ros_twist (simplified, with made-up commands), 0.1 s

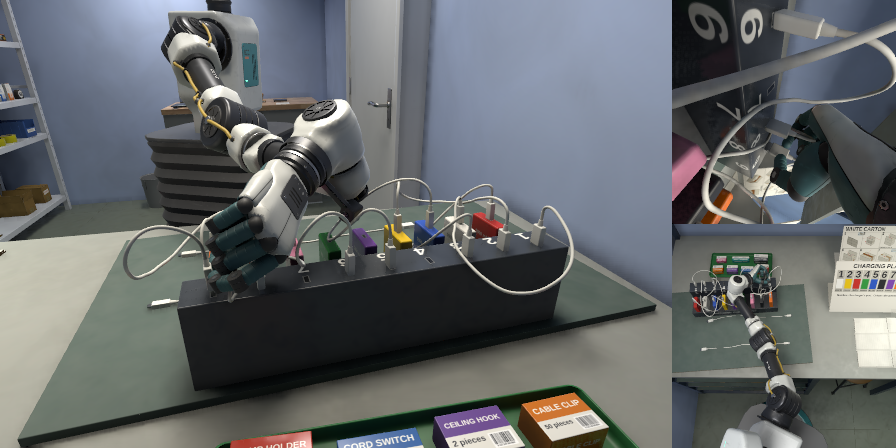R 385 -753 147, -76 -44 -47, 54 -84 -9, 4, tips 19 33 108, 18 58 109, 6 45 63, -11 43 56, -22 42 51. Base. Camera 612 -1054 347, -25 89 -39, 96 27 -2

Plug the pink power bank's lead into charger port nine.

twist: {linear: {x: -0.003, y: 0.003, z: -0.007}, angular: {x: -0.04, y: -0.02, z: 0.00}}
gripper: {position: 0.000}
thumb: {thumb_x: 0.000, thumb_y: 0.000, thumb_z: 0.000}
index: {index_x: 0.000, index_y: 0.000, index_z: 0.000}
middle: {middle_x: 0.000, middle_y: 0.000, middle_z: 0.000}
ring: {ring_x: 0.000, ring_y: 0.000, ring_z: 0.000}
little: {little_x: 0.000, little_y: 0.000, little_z: 0.000}
cmd_vel: {linear: {x: 0.000, y: 0.000}, angular: {z: 0.00}}
